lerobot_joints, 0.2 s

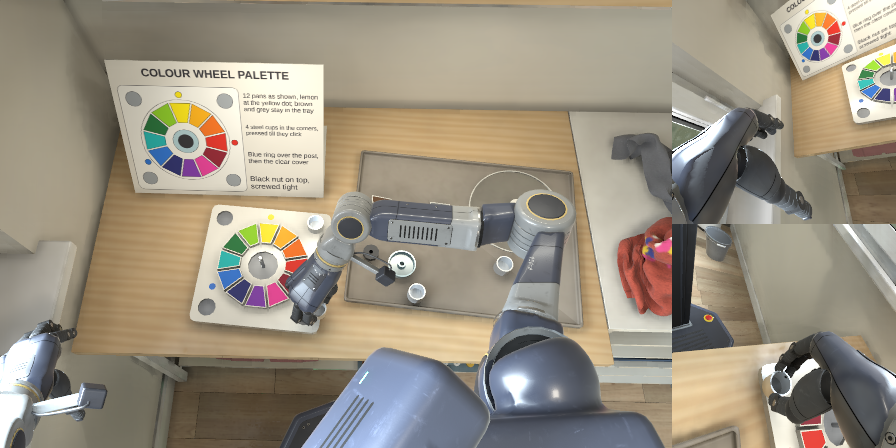R joints 35 70 -97 95 102 -66 -62, 356 -19 822, -2 -1 -100, -46 89 0, 26, tips 15 26 124, 24 67 126, 7 67 125, -10 42 56, -22 42 51. L joints -91 -66 145 128 83 -113 20, 316 354 1052, 0 0 -100, -100 0 0, 96, tips 15 12 123, 21 -106 124, 4 -106 125, -13 -107 122, -28 -104 102. Torso joints 526. Base. Camera 70 39 1847, 39 -13 -91, -33 -95 0
{"right_j1.pos": 34.6, "right_j2.pos": 70.1, "right_j3.pos": -96.8, "right_j4.pos": 95.2, "right_j5.pos": 102.3, "right_j6.pos": -66.5, "right_j7.pos": -62.3, "right_grip.pos": 27, "right_thumb_x.pos": 14.8, "right_thumb_y.pos": 25.7, "right_thumb_z.pos": 124.2, "right_index_x.pos": 23.8, "right_index_y.pos": 67.2, "right_index_z.pos": 125.6, "right_middle_x.pos": 6.6, "right_middle_y.pos": 66.9, "right_middle_z.pos": 125.0, "right_ring_x.pos": -10.4, "right_ring_y.pos": 41.9, "right_ring_z.pos": 56.2, "right_little_x.pos": -21.9, "right_little_y.pos": 41.9, "right_little_z.pos": 51.3, "left_j1.pos": -90.8, "left_j2.pos": -66.4, "left_j3.pos": 144.7, "left_j4.pos": 127.6, "left_j5.pos": 83.2, "left_j6.pos": -113.3, "left_j7.pos": 19.6, "left_grip.pos": 100, "left_thumb_x.pos": 15.0, "left_thumb_y.pos": 12.0, "left_thumb_z.pos": 123.1, "left_index_x.pos": 21.1, "left_index_y.pos": -105.7, "left_index_z.pos": 124.2, "left_middle_x.pos": 4.0, "left_middle_y.pos": -106.2, "left_middle_z.pos": 125.3, "left_ring_x.pos": -12.6, "left_ring_y.pos": -106.9, "left_ring_z.pos": 121.5, "left_little_x.pos": -28.2, "left_little_y.pos": -104.4, "left_little_z.pos": 102.2, "t1.pos": 526.4, "forward.pos": 0.0, "left.pos": 0.0, "turn_left.pos": 0.0}

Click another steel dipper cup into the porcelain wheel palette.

{"right_j1.pos": 30.2, "right_j2.pos": 68.8, "right_j3.pos": -96.7, "right_j4.pos": 92.2, "right_j5.pos": 100.9, "right_j6.pos": -64.4, "right_j7.pos": -61.5, "right_grip.pos": 12, "right_thumb_x.pos": 16.6, "right_thumb_y.pos": 41.8, "right_thumb_z.pos": 119.8, "right_index_x.pos": 22.9, "right_index_y.pos": 57.6, "right_index_z.pos": 122.3, "right_middle_x.pos": 6.3, "right_middle_y.pos": 59.3, "right_middle_z.pos": 122.3, "right_ring_x.pos": -10.6, "right_ring_y.pos": 42.1, "right_ring_z.pos": 56.0, "right_little_x.pos": -21.3, "right_little_y.pos": 41.1, "right_little_z.pos": 52.0, "left_j1.pos": -90.8, "left_j2.pos": -66.3, "left_j3.pos": 144.7, "left_j4.pos": 127.7, "left_j5.pos": 83.3, "left_j6.pos": -113.3, "left_j7.pos": 19.6, "left_grip.pos": 100, "left_thumb_x.pos": 15.0, "left_thumb_y.pos": 12.0, "left_thumb_z.pos": 123.1, "left_index_x.pos": 21.1, "left_index_y.pos": -105.7, "left_index_z.pos": 124.2, "left_middle_x.pos": 4.0, "left_middle_y.pos": -106.2, "left_middle_z.pos": 125.3, "left_ring_x.pos": -12.6, "left_ring_y.pos": -106.9, "left_ring_z.pos": 121.5, "left_little_x.pos": -28.2, "left_little_y.pos": -104.4, "left_little_z.pos": 102.2, "t1.pos": 526.5, "forward.pos": 0.0, "left.pos": 0.0, "turn_left.pos": 0.0}
